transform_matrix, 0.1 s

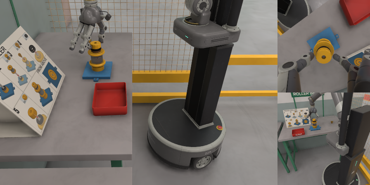R 653 31 1025, 0 0 -100, 81 59 0, 60, tips 0 -43 176, 30 124 158, 0 40 178, -30 122 159. Camera 850 1088 1490, -31 -75 -59, -93 37 1
matrix: -0.586 0.810 0.000 0.653 0.810 0.586 0.000 0.031 0.000 -0.001 -1.000 1.025; gripper: 0.060; thumb: 0.000 -0.043 0.176; index: 0.030 0.124 0.158; middle: 0.000 0.040 0.178; ring: -0.030 0.122 0.159

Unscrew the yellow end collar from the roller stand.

matrix: -0.189 0.982 0.000 0.652 0.982 0.189 0.000 0.033 0.001 0.000 -1.000 1.025; gripper: 0.061; thumb: 0.000 -0.044 0.176; index: 0.030 0.124 0.157; middle: 0.000 0.041 0.178; ring: -0.030 0.124 0.157
